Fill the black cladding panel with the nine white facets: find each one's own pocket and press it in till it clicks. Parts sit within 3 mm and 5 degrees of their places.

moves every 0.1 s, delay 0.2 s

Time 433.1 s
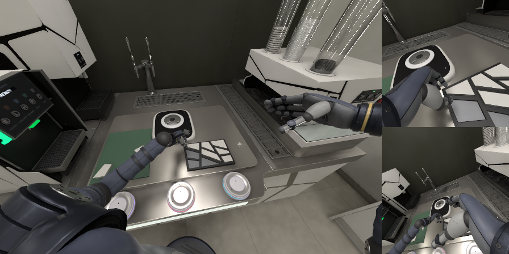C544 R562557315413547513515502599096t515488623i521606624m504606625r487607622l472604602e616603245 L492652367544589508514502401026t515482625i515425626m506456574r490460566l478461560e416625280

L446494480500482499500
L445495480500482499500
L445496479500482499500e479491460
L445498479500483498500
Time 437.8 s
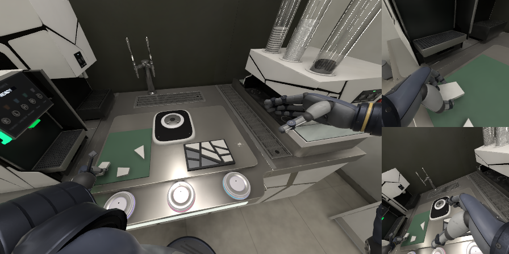C544 R562556315413547513515502599096t515488623i521606624m504606625r487607622l472604602e616603245 L385659331510583555598500482027t515483624i515426625m506456566r490460559l479461554e411619219

L510490502500506499500
L520481505500511500500m500499498r499499499l500499499
L534480508500515500500
L545483511500518500500
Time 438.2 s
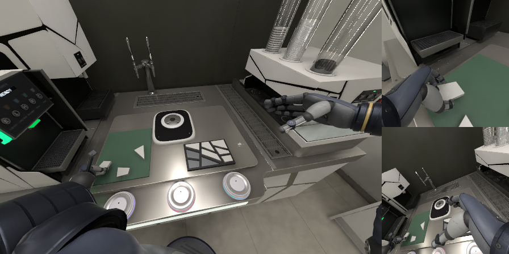C544 R562556315413547513515502599096t515488623i521606624m504606625r487607622l472604602e616603245 L390655332515583554596500474027t515483624i515426625m506456563r490459557l478460552e408617218

L550487513500520500500r500498499l500499499e485491507
L552490513500520500500e484492511
L552493513500520500500e486495515
L552495513500520499500e487498519
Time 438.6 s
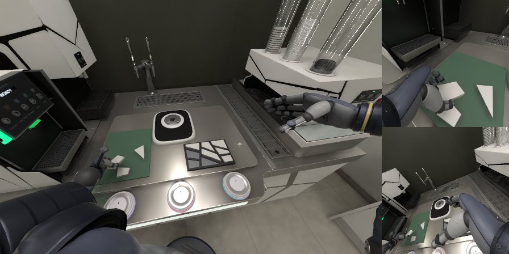C544 R562557315413547513515502599096t515488623i521606624m504606625r487607622l472604602e616603245 L411649337529583548586500448027t515483624i515426625m506455563r490457556l478458551e403614221

L553495513500520499500e487499524
L553496513500520500500e487500528
L553497514500520500500e489501532
L553499514500520499500e491501536
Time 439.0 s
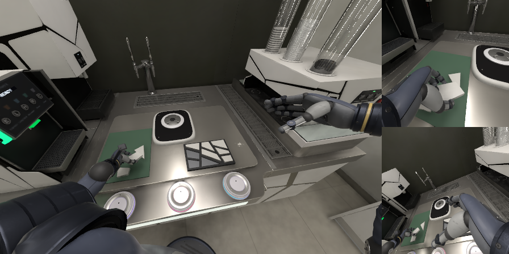C544 R562557315413547513516502599096t515488623i521606624m504606625r487607622l472604602e616603245 L434648342541583537567500426028t515483624i515426625m506455563r490457556l478458551e398614231

L553500513500520499500e493502539
L552500513500520500500e496503542
L552501514500520500500e500503544
L553502514500520499500e504503546
